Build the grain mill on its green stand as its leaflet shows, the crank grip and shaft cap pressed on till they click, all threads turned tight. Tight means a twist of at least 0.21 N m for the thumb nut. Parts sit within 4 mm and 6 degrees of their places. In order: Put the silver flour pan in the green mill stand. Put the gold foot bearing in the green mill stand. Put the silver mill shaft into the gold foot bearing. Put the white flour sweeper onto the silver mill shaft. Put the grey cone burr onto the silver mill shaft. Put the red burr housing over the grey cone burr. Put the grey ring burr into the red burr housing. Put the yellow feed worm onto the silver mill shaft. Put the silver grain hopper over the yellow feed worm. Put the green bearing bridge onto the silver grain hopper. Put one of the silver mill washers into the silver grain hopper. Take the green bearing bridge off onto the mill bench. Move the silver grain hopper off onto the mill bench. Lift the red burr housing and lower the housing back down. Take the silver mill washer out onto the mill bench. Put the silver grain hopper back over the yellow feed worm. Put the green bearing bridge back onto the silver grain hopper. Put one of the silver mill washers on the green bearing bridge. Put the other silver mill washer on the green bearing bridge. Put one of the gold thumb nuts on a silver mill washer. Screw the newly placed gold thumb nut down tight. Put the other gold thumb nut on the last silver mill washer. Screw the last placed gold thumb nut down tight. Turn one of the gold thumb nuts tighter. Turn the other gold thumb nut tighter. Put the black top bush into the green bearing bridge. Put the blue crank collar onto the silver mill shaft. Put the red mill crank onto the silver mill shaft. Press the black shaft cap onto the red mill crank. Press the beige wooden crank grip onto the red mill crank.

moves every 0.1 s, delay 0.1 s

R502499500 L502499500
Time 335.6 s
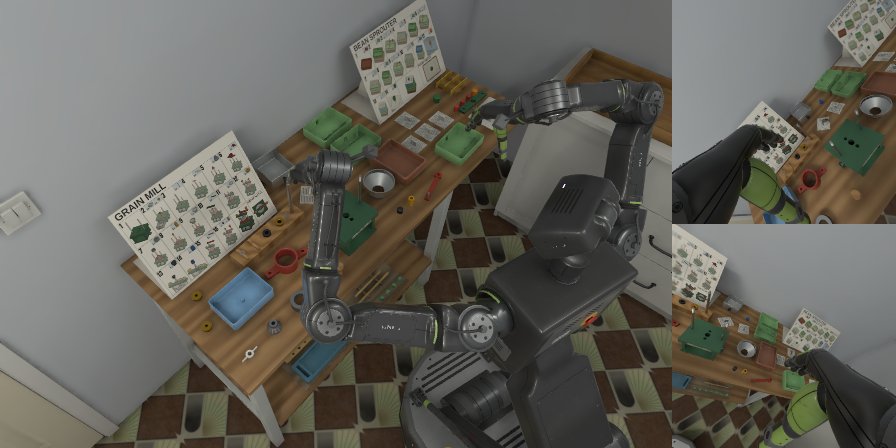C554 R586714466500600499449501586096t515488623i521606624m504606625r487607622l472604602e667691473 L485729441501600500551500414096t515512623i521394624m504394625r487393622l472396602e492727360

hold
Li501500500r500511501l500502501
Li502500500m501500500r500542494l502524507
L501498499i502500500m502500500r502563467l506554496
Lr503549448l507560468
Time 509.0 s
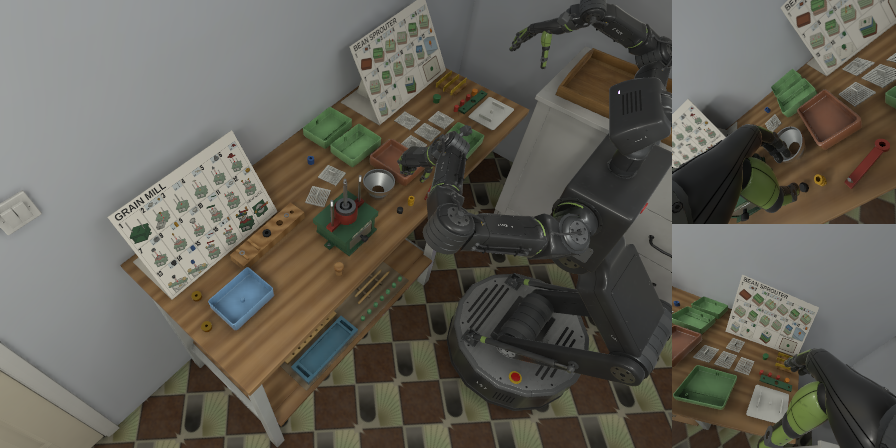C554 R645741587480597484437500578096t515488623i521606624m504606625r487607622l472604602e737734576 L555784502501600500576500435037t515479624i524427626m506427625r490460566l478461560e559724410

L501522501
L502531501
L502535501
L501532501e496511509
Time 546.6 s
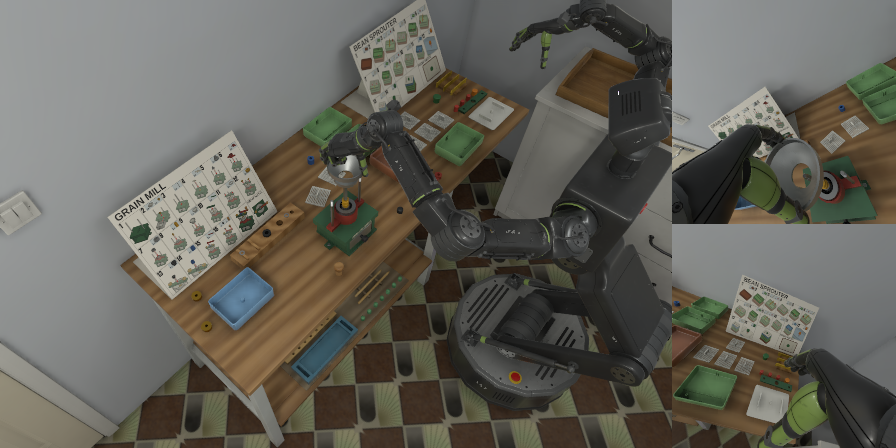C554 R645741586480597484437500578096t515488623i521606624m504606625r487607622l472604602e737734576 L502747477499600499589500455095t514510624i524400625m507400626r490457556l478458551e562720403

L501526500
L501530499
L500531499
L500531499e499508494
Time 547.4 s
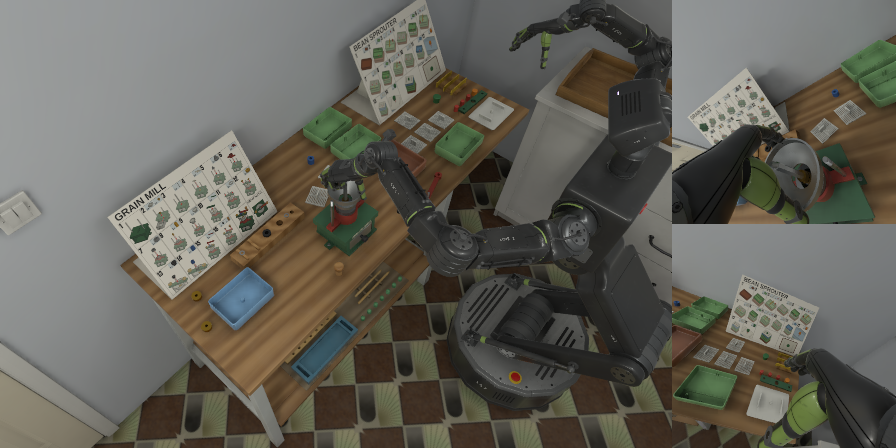C554 R645741586480597484437500578096t515488623i521606624m504606625r487607622l472604602e737734576 L502772477500600498589499455095t514510624i524400625m507400626r490457556l478458551e560729399

hold
hold
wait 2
L501500499
L501501499
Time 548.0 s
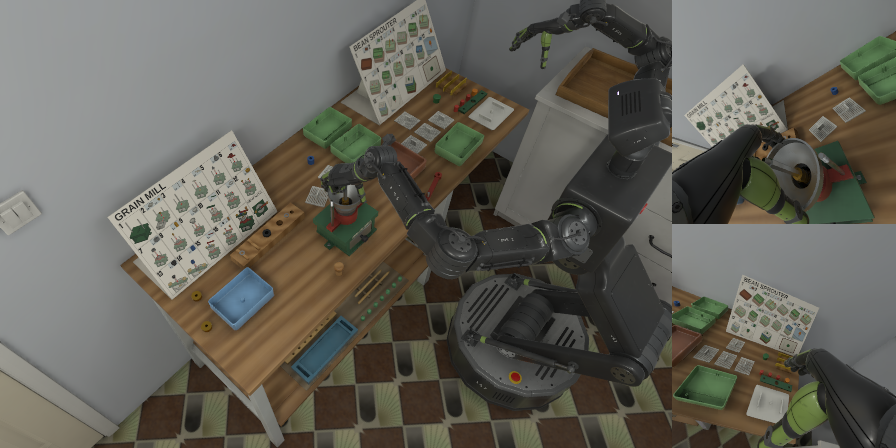C554 R645741586480597484437500578096t515488623i521606624m504606625r487607622l472604602e737734576 L502774477500600499589499455095t514510624i524400625m507400626r490457556l478458551e560730398

L501503499
L501504500
L501504500
L501503499
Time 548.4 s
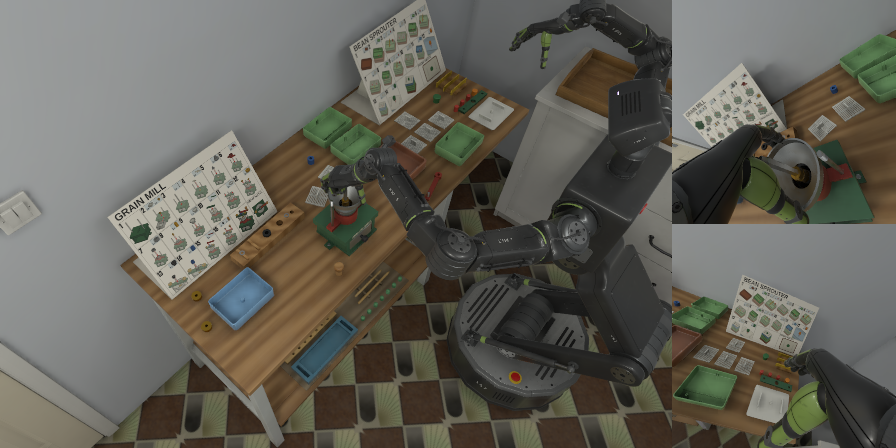C554 R645741586480597484437500578096t515488623i521606624m504606625r487607622l472604602e737734576 L502776477500600499589499455095t514510624i524400625m507400626r490457556l478458551e560731398

L501501499
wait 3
Lt503455502i498528501
L502499500
hold
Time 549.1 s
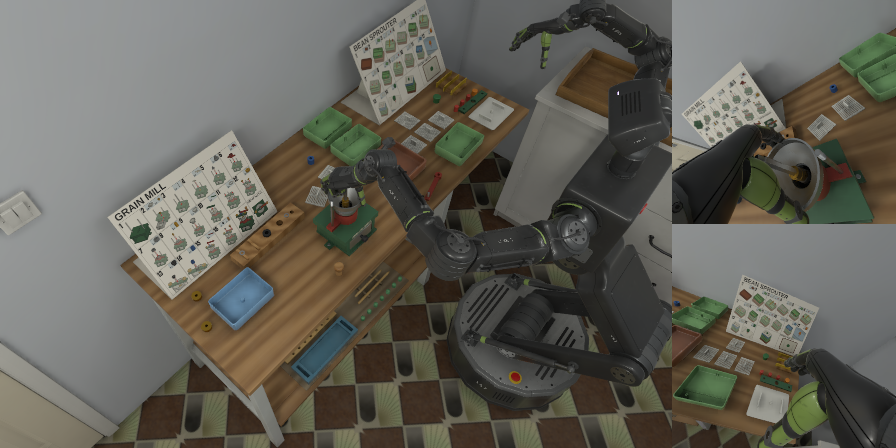C554 R645741586480597484437500578096t515488623i521606624m504606625r487607622l472604602e737734576 L502777477500600499589499455095t514510624i524400625m507400626r490457556l478458551e559731398

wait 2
Lt501477504i499514502m500511500
Lt499500500i500500501m500500501
Lt500501500i500498500m500498500
Li500497500m500497500
hold
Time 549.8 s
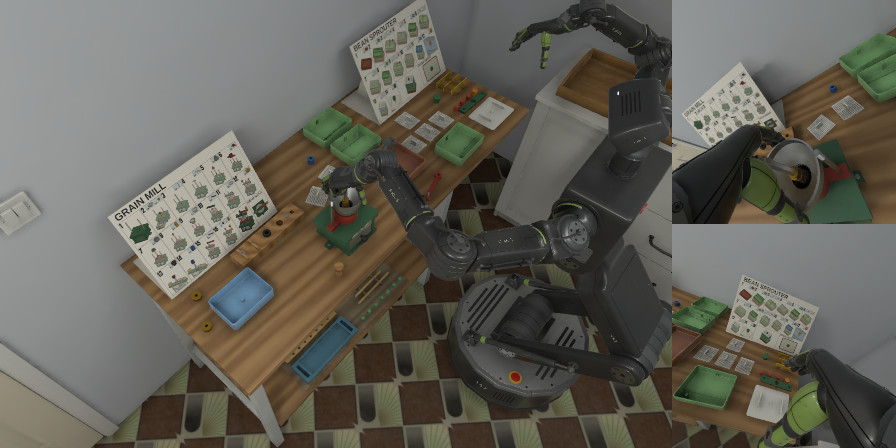C554 R645741586480597484437500578096t515488623i521606624m504606625r487607622l472604602e737734576 L502777477500600499589499455096t514513623i524398625m507399626r490457556l478458551e559731398

Lt500498501
Lm500499500
hold
hold
